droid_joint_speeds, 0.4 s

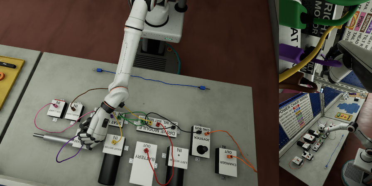R joints 8 49 80 52 -31 -98, 904 -245 944, 36 -83 -44, 93 37 6, 0, tips 24 51 154, 28 81 157, 9 64 89, -14 61 80, -31 60 72. Torso joints 504. Base. Camera 968 47 1790, -37 -6 -93, -18 98 1

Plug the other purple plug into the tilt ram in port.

[0.01, 0.03, 0.02, -0.11, -0.03, 0.13, 1.00, 0.000, 0.000, 0.000, 0.000, 0.000, 0.000, 0.000, 0.000, 0.000, 0.000, 0.000, 0.000, 0.000, 0.000, 0.000, 0.000, 0.000, 0.000, 0.000]
